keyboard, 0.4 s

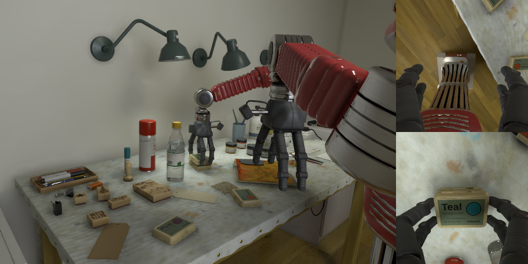R 27 361 1110, 0 100 0, 40 0 -92, 86, tips 18 -52 147, 18 50 146, -18 50 146, -18 -51 146. L 175 210 582, 0 100 0, -15 0 99, 126, tips 18 74 147, 18 -74 147, -18 -74 147, -18 74 147. Camera 401, 1 23 97, 100 -5 0

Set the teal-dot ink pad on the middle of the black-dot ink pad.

R> f6 s1 x1 thumb 0 -16 0 index 0 26 2 middle 0 25 2 ring 0 -28 2
